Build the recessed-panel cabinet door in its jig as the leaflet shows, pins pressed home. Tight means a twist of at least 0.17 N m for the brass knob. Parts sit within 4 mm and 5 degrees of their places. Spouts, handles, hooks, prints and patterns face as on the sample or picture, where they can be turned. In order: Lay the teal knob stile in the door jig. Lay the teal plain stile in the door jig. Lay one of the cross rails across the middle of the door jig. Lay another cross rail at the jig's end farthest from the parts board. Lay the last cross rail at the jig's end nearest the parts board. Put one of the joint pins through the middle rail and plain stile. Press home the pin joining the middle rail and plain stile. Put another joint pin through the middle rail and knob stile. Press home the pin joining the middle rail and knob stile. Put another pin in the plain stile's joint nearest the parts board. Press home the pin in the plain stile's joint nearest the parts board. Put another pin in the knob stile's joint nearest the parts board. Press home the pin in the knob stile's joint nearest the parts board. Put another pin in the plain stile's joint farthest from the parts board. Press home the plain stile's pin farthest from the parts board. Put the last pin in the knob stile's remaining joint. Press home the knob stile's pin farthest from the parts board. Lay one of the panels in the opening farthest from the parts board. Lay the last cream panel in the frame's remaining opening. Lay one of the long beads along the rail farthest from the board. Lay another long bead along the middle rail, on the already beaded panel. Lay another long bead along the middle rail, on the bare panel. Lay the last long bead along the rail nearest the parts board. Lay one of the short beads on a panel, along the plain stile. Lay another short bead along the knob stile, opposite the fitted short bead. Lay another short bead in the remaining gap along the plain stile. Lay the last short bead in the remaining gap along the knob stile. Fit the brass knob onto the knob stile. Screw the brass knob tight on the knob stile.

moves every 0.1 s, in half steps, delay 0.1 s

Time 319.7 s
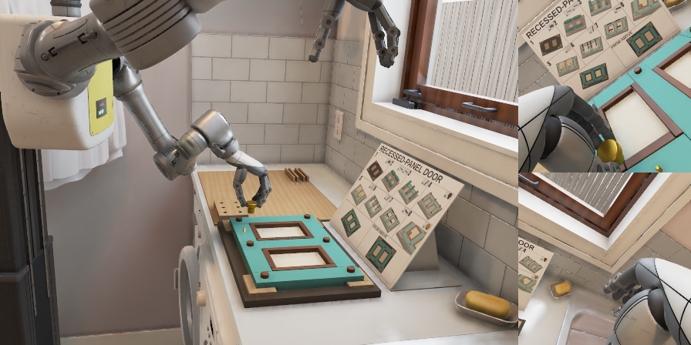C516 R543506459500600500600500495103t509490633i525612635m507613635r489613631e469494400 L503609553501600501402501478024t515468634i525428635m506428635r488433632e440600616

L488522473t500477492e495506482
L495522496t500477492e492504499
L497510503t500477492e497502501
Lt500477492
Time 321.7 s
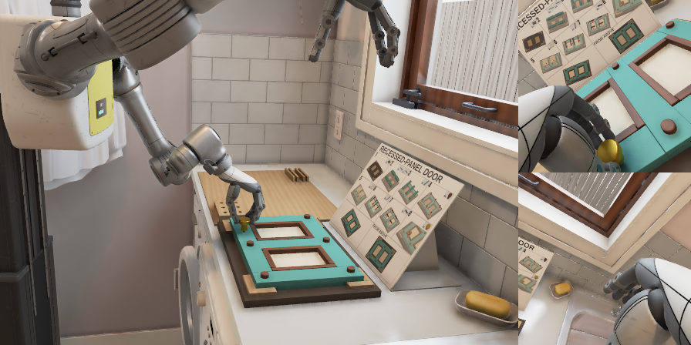C516 R543506459500600500600500495103t509490633i525612635m507613635r489613631e469494400 L500617545500600500402500479024t515468634i526428635m506429635r488433632e437602611

L498504504500564500500t497483495i498511497m500506498e515466584
L497500501500592500500t497483495
L499500502499602502500t497483495
L499500502499602502500t497483495i499510497e540412610
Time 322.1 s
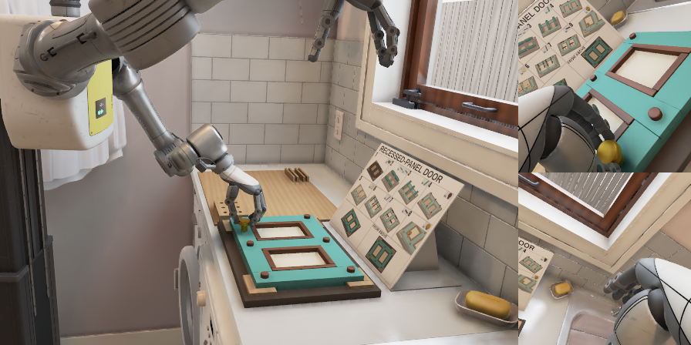C516 R543506459500600500600500495103t509490633i525612635m507613635r489613631e469494400 L500618545501600501402500519024t515469634i525428635m506429635r488433632e440596626

L497500501497602501500t497483495m500505498
L497500501497602501500t497483495m500505499
L497500501497602501500t497484495i499509498
L499500502498602504500t497484495
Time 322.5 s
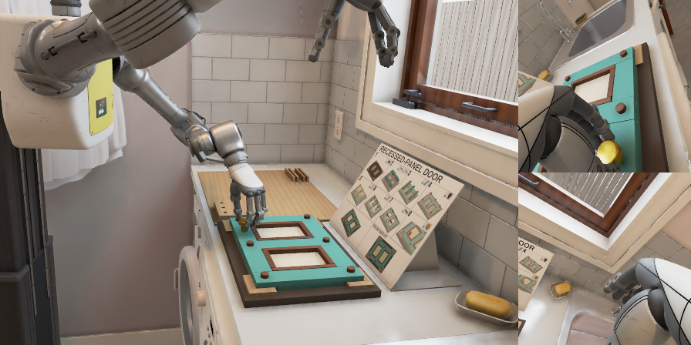C516 R543506459500600500600500495103t509490633i525612635m507613635r489613631e469494400 L500618545501600502443499582024t515470634i525429635m506429635r488433632e450575646

L499500502498602504500t497483495e595380499
L499500502499602502500t497484496
L499500502499600502500t496484495e578434448
L500500500501600503500t496484495
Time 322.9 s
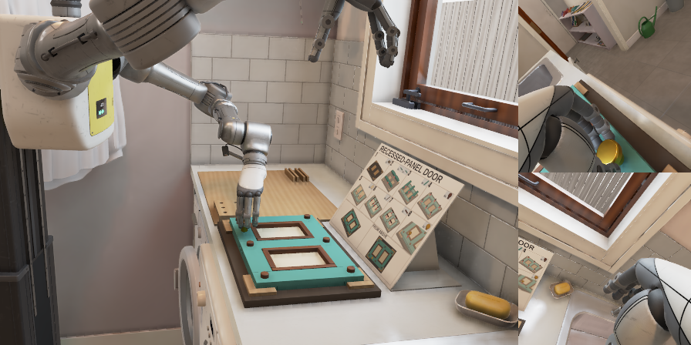C516 R543506459500600500600500495103t509490633i525612635m507613635r489613631e469494400 L500618545501600501516499599024t515469634i525428635m506429635r488433632e469551647

L500500500501602503500t496484495m500505498
L498500499501604503500t496484495
L498500499502604501500t496485495
L498498499502602501500t496485496
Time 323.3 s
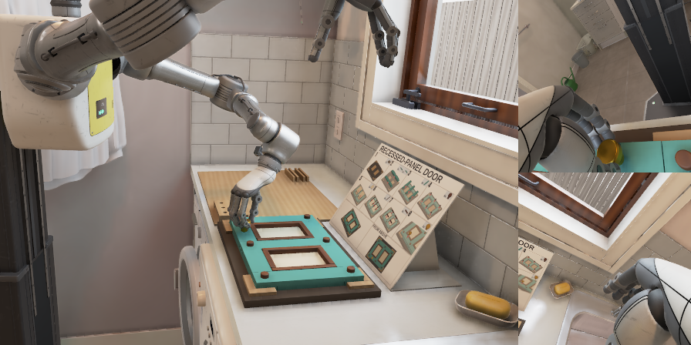C516 R543506459500600500600500495103t509490633i525612635m507613635r489613631e469494400 L500618545501600500580500561024t515469634i525428635m506429635r488433632e482545631

L497498501502602501500t496485496e538488405
L497500501503604499500t496485496
L498500499503604499500t496484496e527482416
L498498499503602499500t496484496e529462421
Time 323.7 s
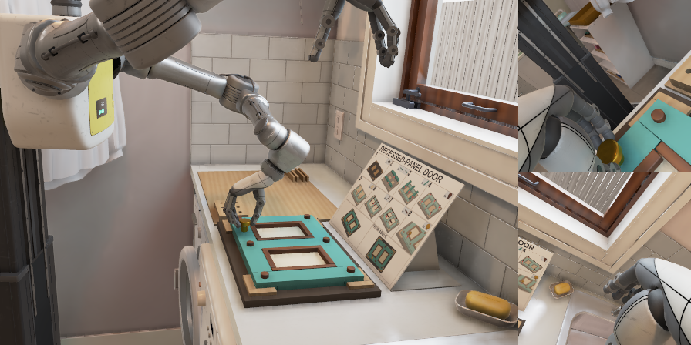C516 R543506459500600500600500495103t509490633i525612635m507613635r489613631e469494400 L500618545500600500599500488024t515469634i525428635m506429635r488433632e490543613

L498498499500602500500t496485496e529442425
L497500501500602500500t496485495e524438432
L497498501501602498500t496485495e516452446
L497498501503580499500t496485495i499510497e509464460
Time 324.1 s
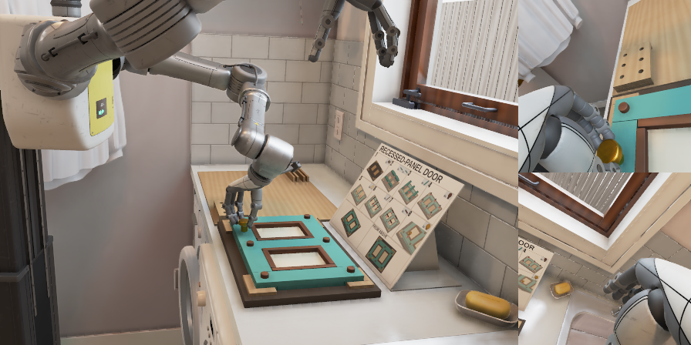C516 R543506459500600500600500495103t509490633i525612635m507613635r489613631e469494400 L500618545500600499563500423024t515469634i525428635m506428635r488433632e496532599

L497498501502540501500t495485495
Lt495485495
Lt495485496
Lt495485496
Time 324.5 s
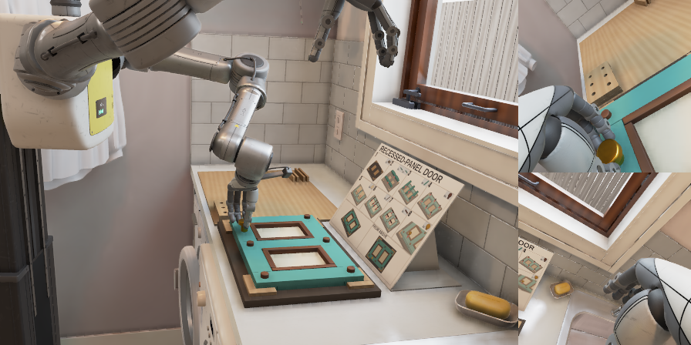C516 R543506459500600500600500495103t509490633i525612635m507613635r489613631e469494400 L500618545500600501531501405024t515469634i526428635m506429635r488433632e497527594

Lt497492498i499505499m500503499
L497500501499498497500t500500499i500500501m500501500
L497500501499494497500t500501500i500499500m500499500r500499500
L499498502500488500500
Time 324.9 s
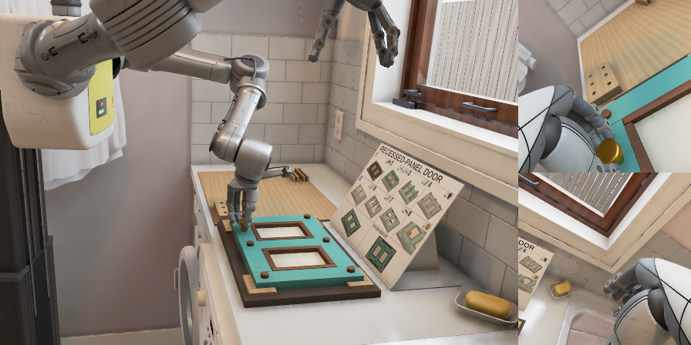C516 R543506459500600500600500495103t509490633i525612635m507613635r489613631e469494400 L500618545501600500533500406026t515470634i526427636m506428635r488433632e497527594

L499500502500464500500t500501500i500499499m500499500r500498500
L499500502498428499500t500501500m500499500r500498500e497516516
L499500502498402499500t500502500i500497500m500497500r500497500
L499498502497392501500e492518547
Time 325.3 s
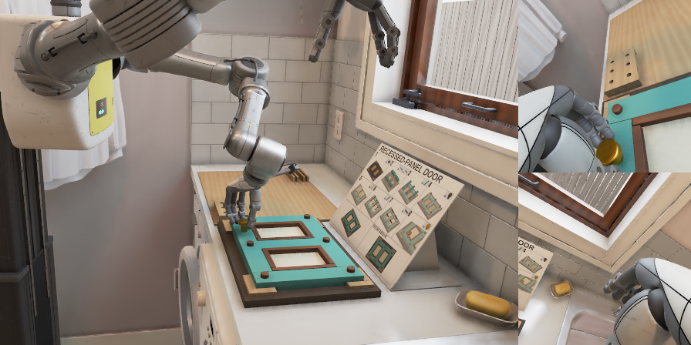C516 R543506459500600500600500495103t509490633i525612635m507613635r489613631e469494400 L500618544501600500566500425029t515471634i526425635m506426635r488431632e496529596

L498498504497390501500
L498498505500390500500t500502500r500498500e483514571
L498498505500392500500i499501500r500495500
L498498505498392499500r500494500e473506589
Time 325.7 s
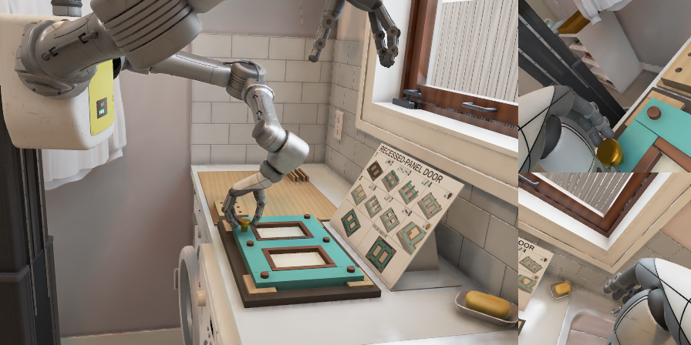C516 R543506459500600500600500495103t509490633i525612635m507613635r489613631e469494400 L501618545501600501600499498033t515473634i526423635m506424635r488428632e494532609

L498498505496390500500
L498498505496390500500e462498595
L496500505498396499500
L496500505499400497500t500501501
